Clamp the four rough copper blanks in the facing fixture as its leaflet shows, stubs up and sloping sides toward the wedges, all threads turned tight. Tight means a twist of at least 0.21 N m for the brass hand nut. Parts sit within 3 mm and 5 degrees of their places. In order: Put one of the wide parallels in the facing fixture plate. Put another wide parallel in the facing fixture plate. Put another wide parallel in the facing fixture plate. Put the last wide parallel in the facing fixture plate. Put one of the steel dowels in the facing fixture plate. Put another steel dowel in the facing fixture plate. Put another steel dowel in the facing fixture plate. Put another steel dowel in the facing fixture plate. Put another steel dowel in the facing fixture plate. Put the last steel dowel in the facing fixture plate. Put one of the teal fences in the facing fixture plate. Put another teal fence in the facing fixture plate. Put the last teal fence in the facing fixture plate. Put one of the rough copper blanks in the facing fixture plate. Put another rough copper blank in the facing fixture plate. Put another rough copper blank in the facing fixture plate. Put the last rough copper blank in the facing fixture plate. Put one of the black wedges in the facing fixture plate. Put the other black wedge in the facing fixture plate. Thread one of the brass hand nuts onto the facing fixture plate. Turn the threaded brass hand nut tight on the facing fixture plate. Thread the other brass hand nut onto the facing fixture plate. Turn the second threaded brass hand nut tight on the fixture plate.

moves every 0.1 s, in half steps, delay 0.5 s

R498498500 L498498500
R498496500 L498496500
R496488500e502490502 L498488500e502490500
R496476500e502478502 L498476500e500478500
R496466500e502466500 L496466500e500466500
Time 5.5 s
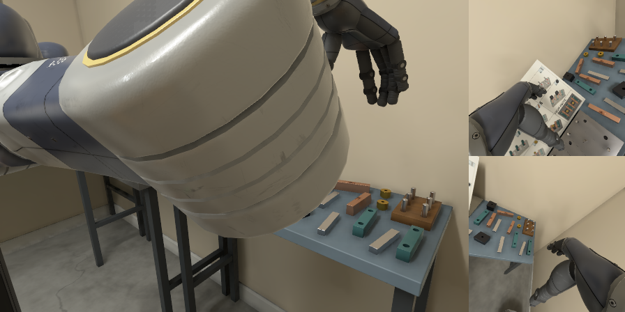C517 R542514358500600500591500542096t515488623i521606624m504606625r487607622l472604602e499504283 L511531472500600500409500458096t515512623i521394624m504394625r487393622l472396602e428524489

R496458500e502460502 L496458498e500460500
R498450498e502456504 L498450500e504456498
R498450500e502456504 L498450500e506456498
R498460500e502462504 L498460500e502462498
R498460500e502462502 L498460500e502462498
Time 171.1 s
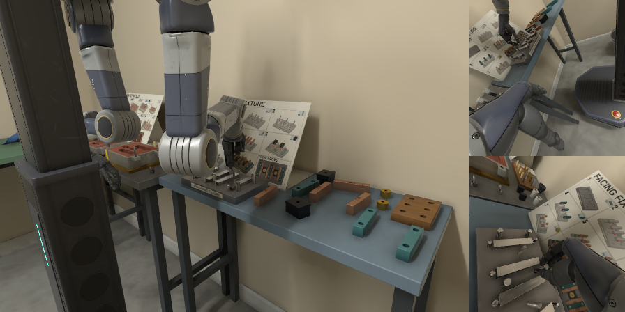C517 R493579483501600502496498600003t515538625i524556626m506556625r490542558l478541552e478538381 L380592474500600500400500499096t515512623i521394624m504394625r487393622l472396602e419535444

Rt501510497r500501499l501501499
hold
Rl500501499
Rr499500499
hold
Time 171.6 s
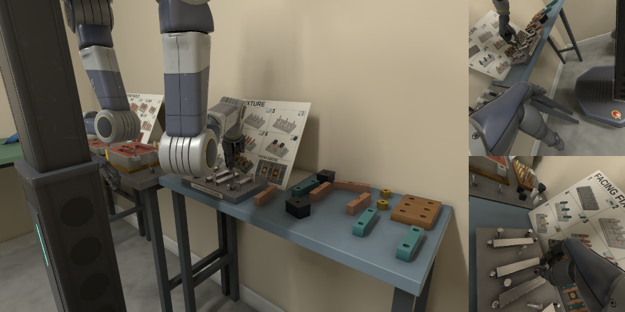C517 R493580483501600503496497600002t515538625i524556625m506555625r490542558l478541552e478538381 L380592474500600500400500499096t515512623i521394624m504394625r487393622l472396602e419535444

hold
R500502496
R500500496
R502496498
R500492498
hold
R498496498
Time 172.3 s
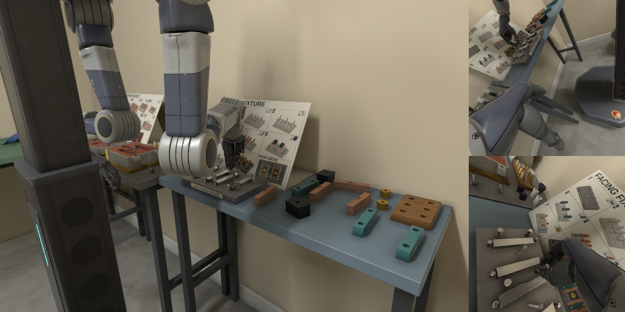C517 R493580483501600503496497600002t515538625i524556626m506555625r489543556l478542551e478538381 L380592474500600500400500499096t515512623i521394624m504394625r487393622l472396602e419535444

R500496498
hold
R500498500
hold
hold
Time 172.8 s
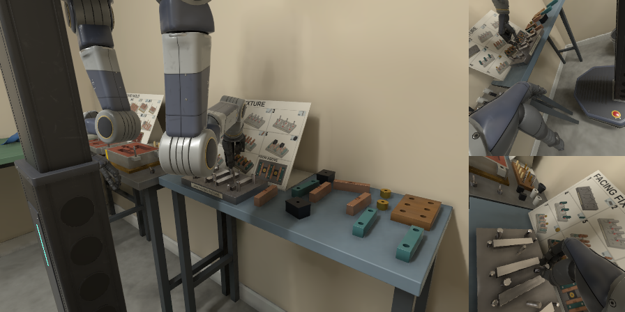C517 R494579483501600502496498600003t515538625i524556626m506556625r489543556l478542551e478538381 L380592474500600500400500499096t515512623i521394624m504394625r487393622l472396602e419535444

hold
R498502498502500502500
R498504498
R500504496500500502500
R500504496
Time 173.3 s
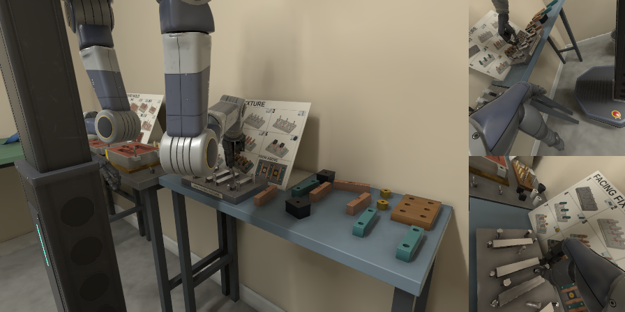C517 R494578483501600502496498600003t515538625i524556626m506556625r489543556l478542551e478538381 L380592474500600500400500499096t515512623i521394624m504394625r487393622l472396602e419535444

R498506498
R498506498
R498504498
R500504500
hold
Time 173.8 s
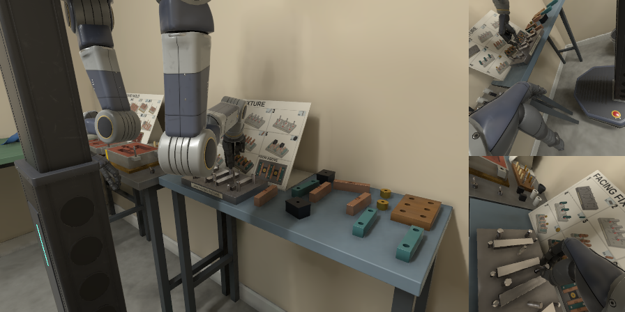C517 R494579483500600503496497600003t515538625i524556626m506556625r489543556l478542551e478538381 L380592474500600500400500499096t515512623i521394624m504394625r487393622l472396602e419535444

hold
hold
R500506498
R500510498
R498510498
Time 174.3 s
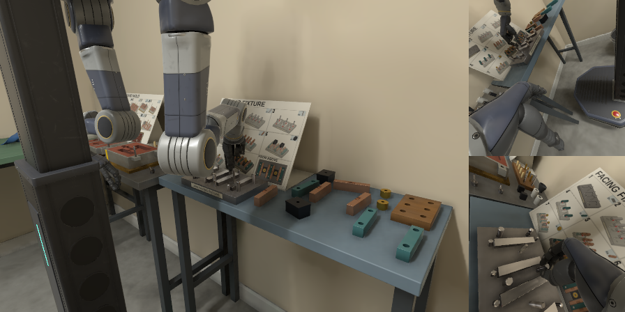C517 R493581483500600503496497600003t515538625i524556626m506556626r489543556l478542551e477538381 L380592474500600500400500499096t515512623i521394624m504394625r487393622l472396602e419535444

R498508498
R500506498
hold
hold
R500500498t501509497m500496498
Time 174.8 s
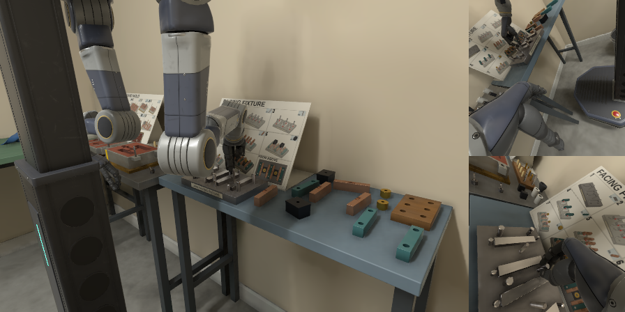C517 R493582483500600503496497600003t515538625i524556626m506556626r489543556l478542551e477538381 L380592474500600500400500499096t515512623i521394624m504394625r487393622l472396602e419535444

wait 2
Rt501507498i499495498m500497498
Rt500502499i500498499m500499499
Rt500499500i500501500m500501500
Rt500498500i500502500m500502500
Rt500497500i500503500m500503500
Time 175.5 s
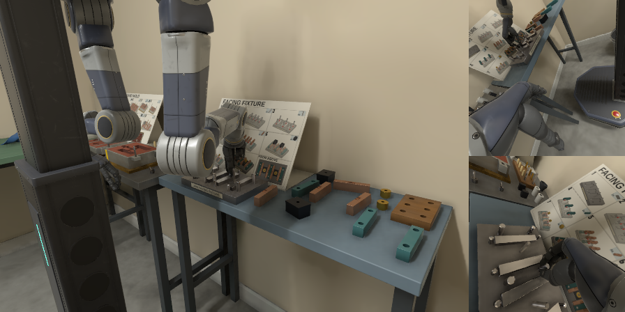C517 R493584483500600503496497600002t515538625i524556626m506556625r489543556l478542551e477538381 L380592474500600500400500499096t515512623i521394624m504394625r487393622l472396602e419535444

Rt500495500i500504500m500504500
Rt500490500i499509500m500509500r500499502l501498502
Rt500489500i499506500m500506500r500498506l500499503
Rt500490500r500499504l501498505
Rt500492500l500499503
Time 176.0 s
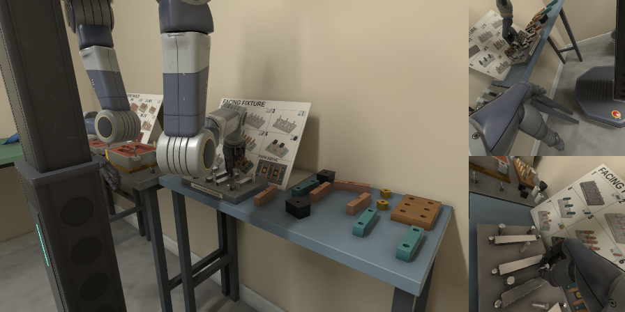C517 R493584483500600503496497600006t515537625i524558626m506558625r489543556l478542551e477538381 L380592474500600500400500499096t515512623i521394624m504394625r487393622l472396602e419535444

Rr500500502l500500502
Rt501497500l500500502
R498498498t501499500
R500480498500498500500t501500501r500500502l501500502
R504458494500496500500t500503501
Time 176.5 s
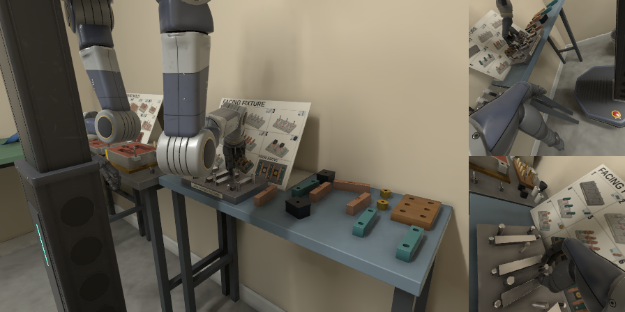C517 R493584483500600503496497600024t515527624i523566626m506565625r490541561l478540555e477538381 L380592474500600500400500499096t515512623i521394624m504394625r487393622l472396602e419535444

R519444481500490500500t500504500r500500502l501500501
R532442470500486500500l500500501
R521462477r500500501
Rr500499501l500499501
R500498498500498500500t499501500
hold
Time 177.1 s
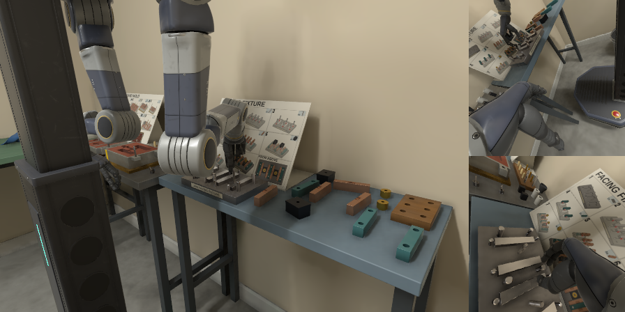C517 R494579482500600503495497600026t516524625i523566626m506565625r490541564l478540558e477538381 L380592474500600500400500499096t515512623i521394624m504394625r487393622l472396602e419535444

Rl501500500
R504500492t500495500i500504500m500505500
R534496468500492500500t500494500i500506500m500506500
R563490439500482500500
R576492428500478500500
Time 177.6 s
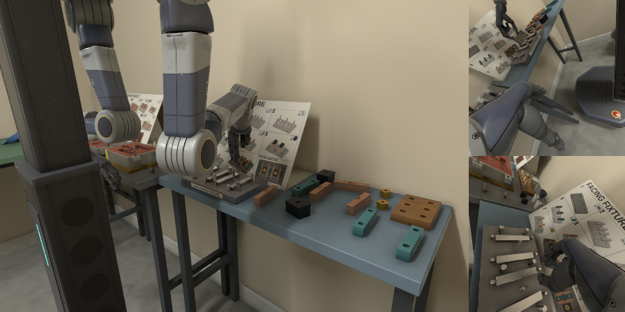C517 R498571478500600503488497599023t515528624i523566626m506565625r490540566l478539560e477538381 L380592474500600500400500499096t515512623i521394624m504394625r487393622l472396602e419535444

R578498426500478500500
R580500426500480500500
R580500426500480500500
R578500426500478500500
R578500426500478502500
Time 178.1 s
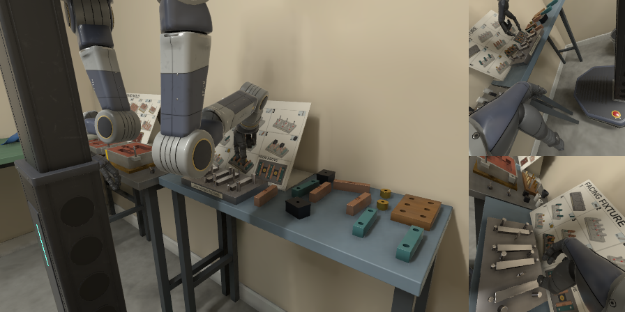C517 R505570471500600503481497598033t515523624i523571626m506571625r490540566l479539560e475538381 L380592474500600500400500499096t515512623i521394624m504394625r487393622l472396602e419535444

R578500426498478502500
R578498426498478500500
R578498426500480500500
R578500426500480500500
R578500426498478498500e577480486
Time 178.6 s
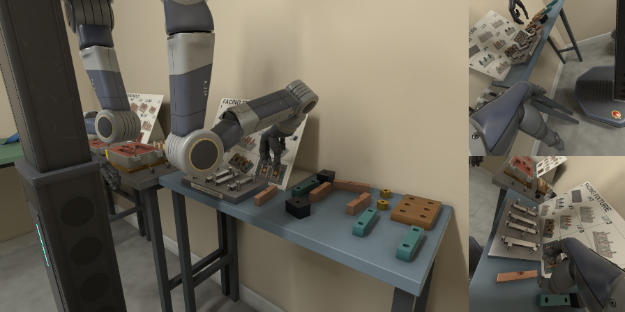C517 R527570451499600504462496592034t515523624i523572626m506571625r490540566l479539560e481538385 L380592474500600500400500499096t515512623i521394624m504394625r487393622l472396602e419535444

R576498428498478500500
R576498426498480500500
R576500428500478500500
R572514430500478500500
R564528437498480498500
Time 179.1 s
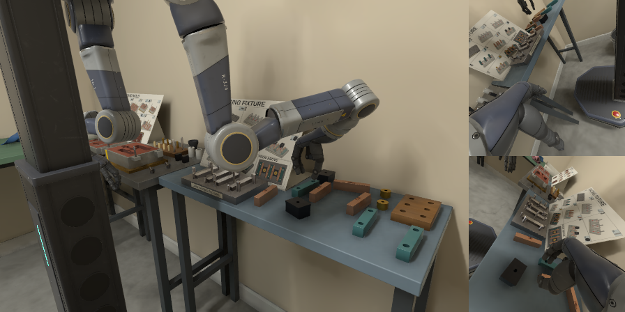C517 R549570431497600504444495583034t515523624i523572626m506571625r490540566l479539560e499536386 L381592474500600500400500499096t515512623i521394624m504394625r487393622l472396602e419535444

R540540460498488498500
R517544483500494498500
R502534494
R498518500
R496508502
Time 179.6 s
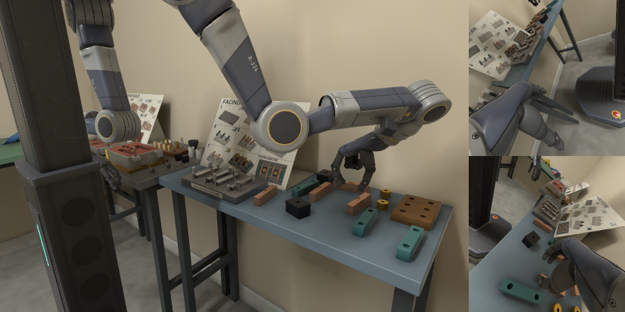C517 R571571411496600503428495569034t515523624i523572626m506571625r490540566l479539560e521526381 L381592474500600500400500499096t515512623i521394624m504394625r487393622l472396602e419535444

R496504502
hold
hold
hold
hold
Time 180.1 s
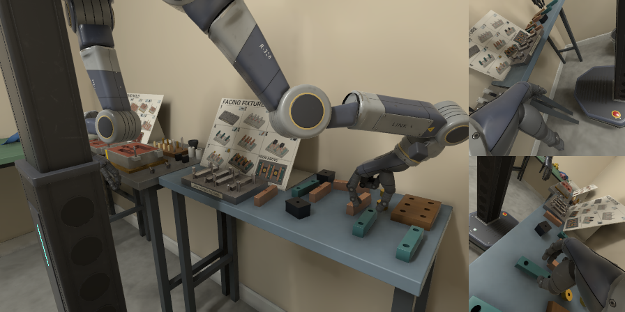C517 R577581405497600503424496564034t515523624i523572626m506571625r490540566l479539560e528521380 L381592474500600500400500499096t515512623i521394624m504394625r487393622l472396602e419535444

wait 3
R496508502
R496520502
R496528500
R498530500
R498524500
R498516500
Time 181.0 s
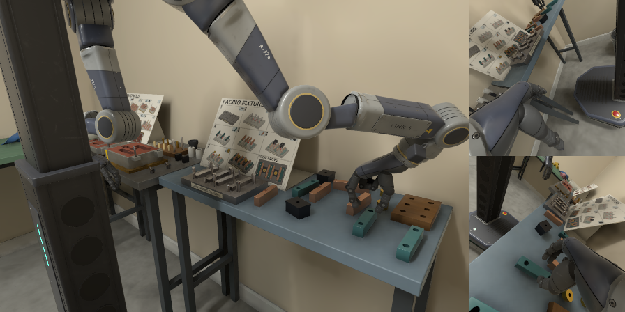C517 R577582406497600503424496564034t515523624i523572626m506571625r490540566l479539560e528521380 L381592474500600500400500499096t515512623i521394624m504394625r487393622l472396602e419535444

hold
hold
hold
hold
Rt500505500i500494500m500495500
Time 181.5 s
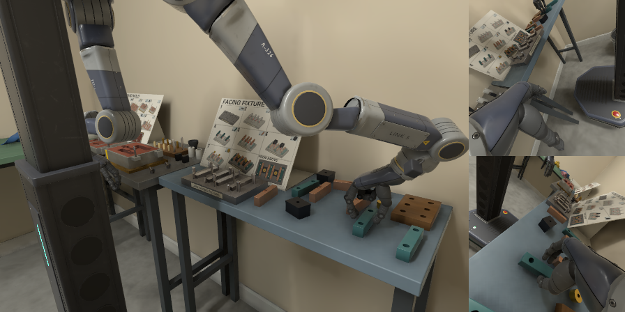C517 R577589406497600503424496564034t515523624i523572626m506571625r490540566l479539560e529520381 L381592474500600500400500499096t515512623i521394624m504394625r487393622l472396602e419535444

hold
Ri500494500m500495500
Rt500504500i500494500m500495500
Ri500494500m500495500
Rt500499500m500495500
Rt501505499i500496499m500498499
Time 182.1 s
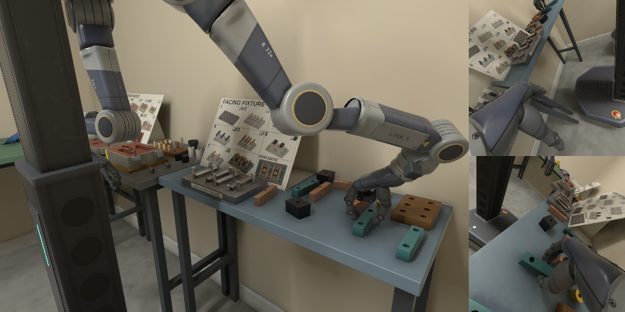C517 R577590406497600503424496564029t515525624i523569626m506569625r490540566l479539560e529520381 L381592474500600500400500499096t515512623i521394624m504394625r487393622l472396602e419535444

Rt502516496i499492497m500494497r500500498l500501498
Rt503526491i498488495m500490495r500500497l501500497
Rt503528490i498487495m500489495l501500497
Ri498485495m499488495r500500497l501500497
Rr500500497
Rl500500498
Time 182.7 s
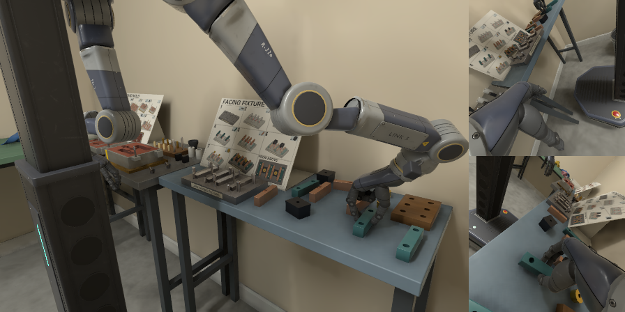C517 R576590406497600503424496564021t515527624i524562626m506563626r490540566l479539560e529520381 L381592474500600500400500499096t515512623i521394624m504394625r487393622l472396602e419535444

Rr500501497l500500498
hold
R498492500r500501497l500501498
R496480500
R498464500
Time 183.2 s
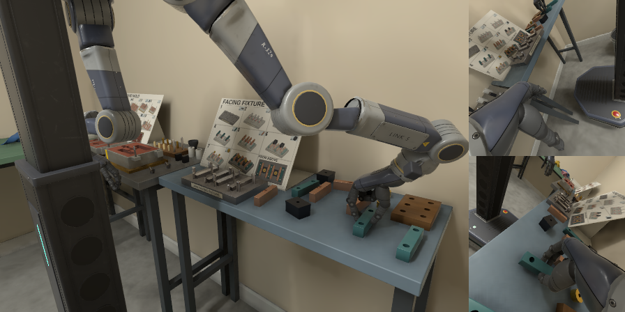C517 R577590406497600503424496564018t515529624i524562626m506562625r490540561l479539555e529520381 L381592474500600500400500499096t515512623i521394624m504394625r487393622l472396602e419535444

R498450500r500501499l500501499
R492434504
R485422509
R467424522r500501499l500501499
R442438541500502500500e461526486
R421460556e449528479
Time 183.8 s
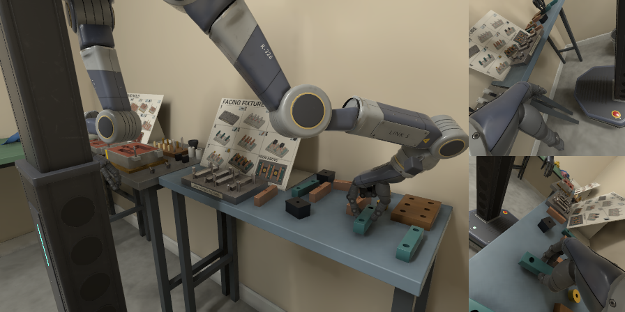C517 R577587406497600503424496564018t515529624i524562626m506562625r490541557l478540552e528521381 L381592474500600500400500499096t515512623i521394624m504394625r487393622l472396602e419535444

R413480561500502502500e442532497
R410492565e439532513
R412496565
R412496565
R412496563500502500500
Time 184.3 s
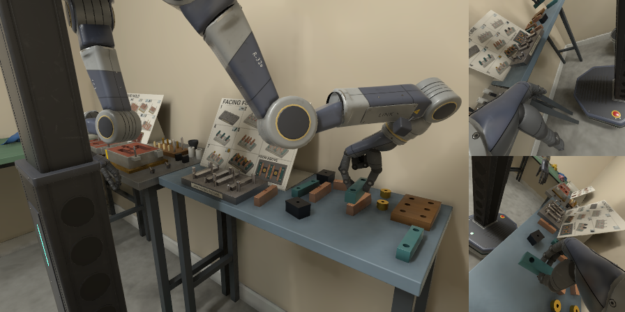C517 R570569411498600503424497565018t515529624i524562626m506562625r490542556l478542551e521526379 L381592474500600500400500499096t515512623i521394624m504394625r487393622l472396602e419535444

R412496563
R410496563502502500500
R412498563
R413498561502502502500
R413498561
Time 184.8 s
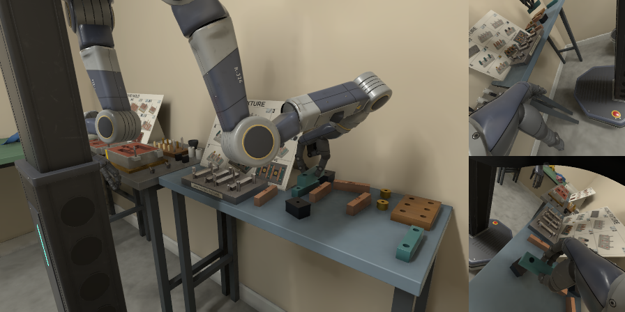C517 R546567429497600502425496566018t515529624i524562626m506562625r490543556l478542551e504534382 L381592474500600500400500499096t515512623i521394624m504394625r487393622l472396602e419535444

R413502561500502500500
R429512550
R454526530
R479530513
R494522502
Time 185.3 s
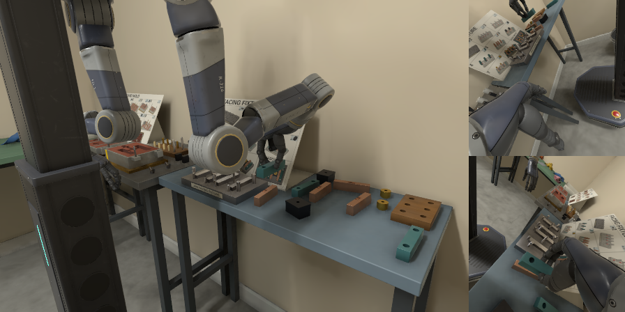C517 R521567447497600502426496567018t515529624i524562626m506562625r490543556l478542551e490537385 L381592474500600500400500499096t515512623i521394624m504394625r487393622l472396602e419535444

R500510498
R500504498
hold
hold
hold
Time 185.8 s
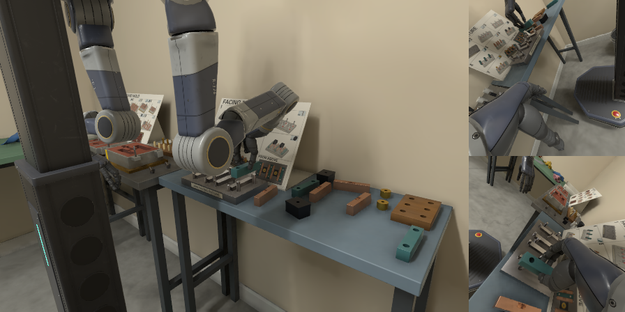C517 R506572458497600502427496568018t515529624i524562626m506562625r490543556l478542551e484538384 L380592474500600500400500499096t515512623i521394624m504394625r487393622l472396602e419535444

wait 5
R500496496
hold
hold
hold
R498498498502502496500
R498500498502504494500
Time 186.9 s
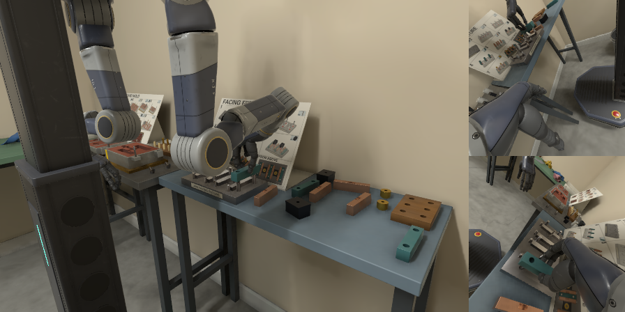C517 R506574458497600502427496568018t515529624i524562626m506562625r490543556l478542551e483538384 L381592474500600500400500499096t515512623i521394624m504394625r487393622l472396602e419535444

R498500498
R498500498t504527490i497485494
R498502498
R498502498
R498502498
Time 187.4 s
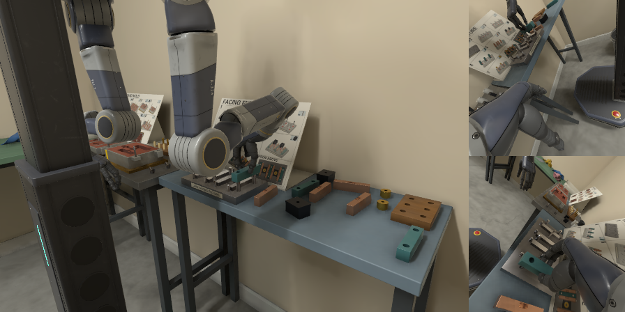C517 R506575458498600503427496569018t515529624i524562626m506562625r490543556l478542551e482538384 L381592474500600500400500499096t515512623i521394624m504394625r487393622l472396602e419535444

R498502498
hold
hold
hold
R500502498
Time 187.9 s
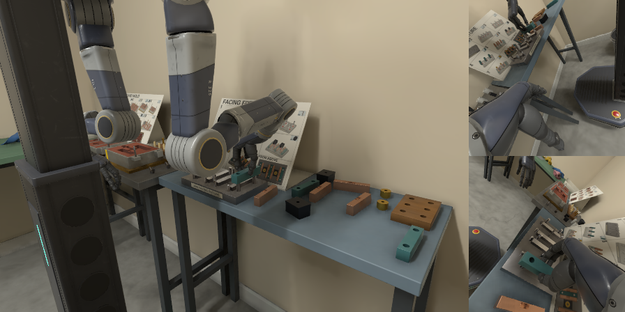C517 R506576458499600503428497569018t515529624i524562626m506562625r490543556l478542551e480538384 L381592474500600500400500499096t515512623i521394624m504394625r487393622l472396602e419535444

R500510498
R498514498
R498516498
R498518498
R498518498
R498512498
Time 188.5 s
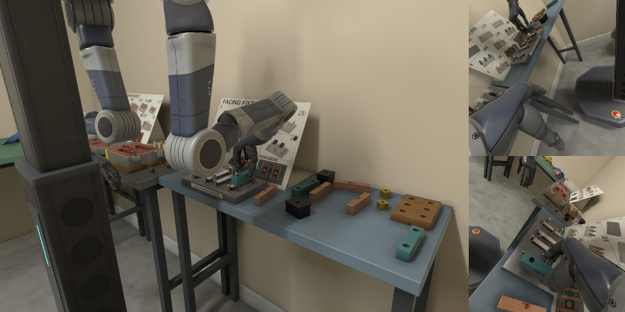C517 R506578458499600503428497569018t515529624i524562626m506562625r490543556l478542551e480538384 L381592474500600500400500499096t515512623i521394624m504394625r487393622l472396602e419535444

R500504498
hold
hold
hold
R500502498t502514496i498492498m500494498
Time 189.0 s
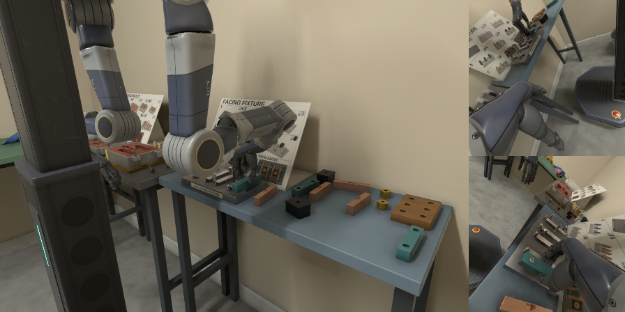C517 R506583458499600503428497569018t515529624i524562626m506562625r490543556l478542551e479538384 L381592474500600500400500499096t515512623i521394624m504394625r487393622l472396602e419535444

Rt500499500i500499500m500499500
Rt500499500i500502500m500502500
Rt500498500i500503500m500503500
Rt500497500i500504500m500504500
Rt500495500i500507500m500505500r500499502l500499501
Rt500497500i500508500r500497503l501497503
Rt500499500i500507500r500498506l500499504
R498500500i500505500r500499504l501499503
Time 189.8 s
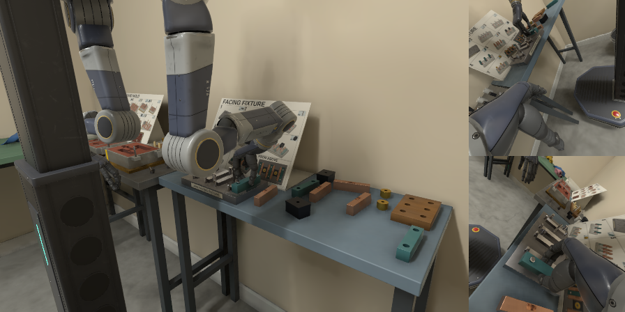C517 R506584458499600504428497569022t515527624i524563626m506564626r490543556l478542551e479538384 L380592474500600500400500499096t515512623i521394624m504394625r487393622l472396602e419535444

Rr500500503l500501504
Rt500501500r500500502l501499504
Rr500500502l501499504
R500488498m501501500r500500502
R500470498i500499500r500500502l500500501
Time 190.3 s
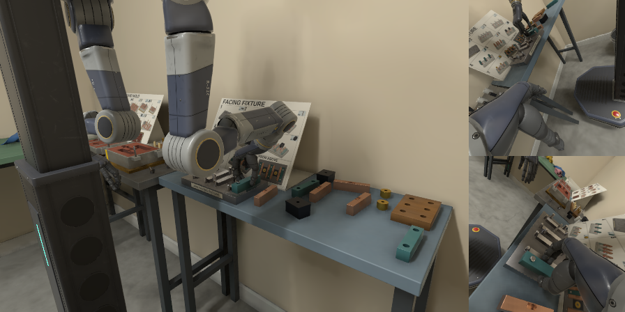C517 R506584458499600503428497569032t515523624i524571625m506569625r490540561l478540554e479538384 L380592474500600500400500499096t515512623i521394624m504394625r487393622l472396602e419535444

R512452499500502500500i500498500r500500502
R534440498500504500500i500497500
R560446497500504502500
R584468497500506502500
R600486495e584488507
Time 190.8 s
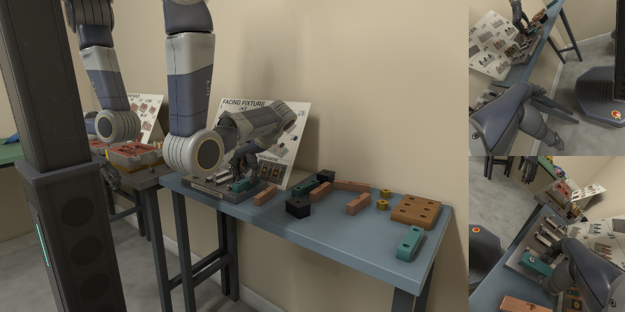C517 R506582458499600503428497569032t515524624i524573625m506570625r490540564l479539559e479538384 L380592474500600500400500499096t515512623i521394624m504394625r487393622l472396602e419535444

R604496496500504502500e588482505
R603498494500506502500
R600498495500506500500
R600504495500506500500
R598516495500506500500
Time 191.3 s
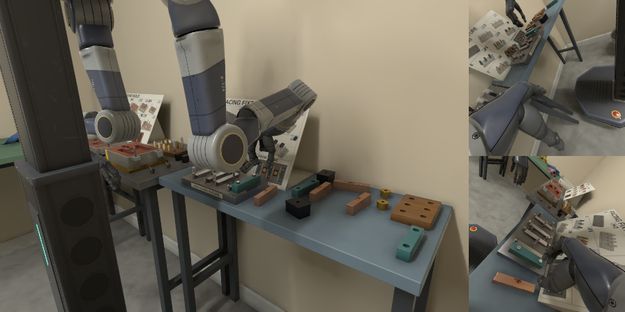C517 R522570458499600504430497572031t515524624i524570625m507570625r490540566l479539559e491537386 L380592474500600500400500499096t515512623i521394624m504394625r487393622l472396602e419535444

R576528496
R540538498500502498500
R514538499
R502524498
R498512500
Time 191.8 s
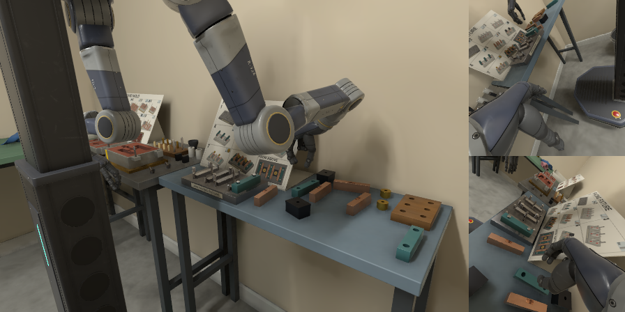C517 R551571457497600503434496575031t515524624i524570625m507570625r490540566l479539559e514531388 L381592474500600500400500499096t515512623i521394624m504394625r487393622l472396602e419535444

R496506500
hold
hold
hold
hold
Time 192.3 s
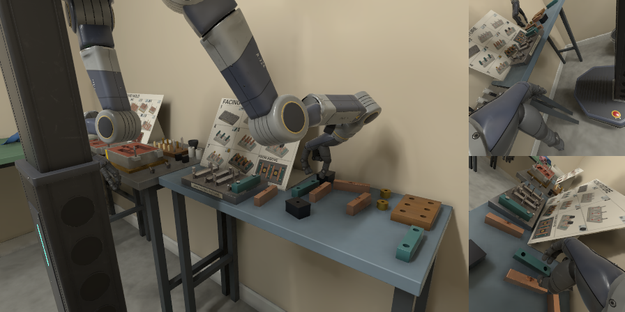C517 R559579456497600503435496576031t515524624i524570625m507570625r490540566l479539559e521527391 L381592474500600500400500499096t515512623i521394624m504394625r487393622l472396602e419535444

R494508502
R490516507
R483520513
R481522515500502502500
R485528509
R492530504502500500500
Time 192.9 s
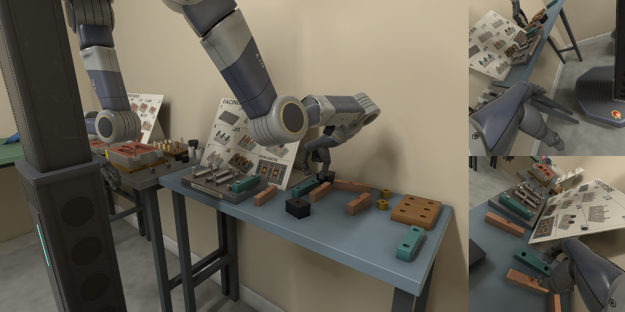C517 R559580457498600503435496576031t515524624i524570625m507570625r490540566l479539559e520527391 L381592474500600500400500499096t515512623i521394624m504394625r487393622l472396602e419535444

R496522500
R498514500
hold
hold
hold
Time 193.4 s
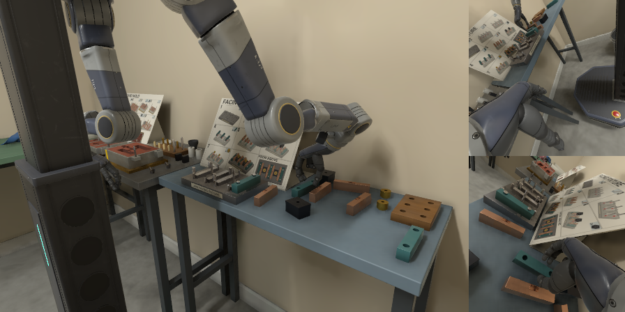C517 R555587460497600503436496577031t515524624i524570625m507570625r490540566l479539559e519528393 L381592474500600500400500499096t515512623i521394624m504394625r487393622l472396602e419535444

hold
Rt500504500i500497500m499495500
Rt500505500i500496500
Ri500496500m500495500
Rt500504500i500496500m500495500
Rt500502500i500496500m500499500
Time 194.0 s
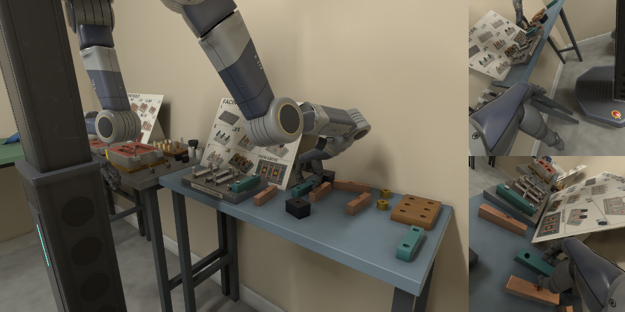C517 R555590460497600504436495577031t515524624i524570625m507570625r490540566l479539559e519528393 L381592474500600500400500499096t515512623i521394624m504394625r487393622l472396602e419535444

Rt500499500i500498500
Rt501510498i499496499m500494498r500500499l500500499
Rt502520493i499492497m500489495r500500497l501500497
Rt503528490i498488496m499486494
Rt503526490m499487494r500500497
Ri498487496m499486494r500500497l501500498
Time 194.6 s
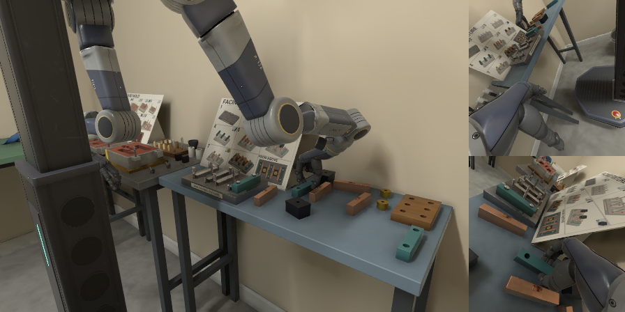C517 R555590460497600504436495577022t515528625i524565626m506565626r490540566l479539559e519528393 L381592474500600500400500499096t515512623i521394624m504394625r487393622l472396602e419535444

Rt503526490l500500498
Rr500500497l500500498
Rr500500497l500500498
R498488498
R500476498r500501498l500501498
R506464492
R513456485
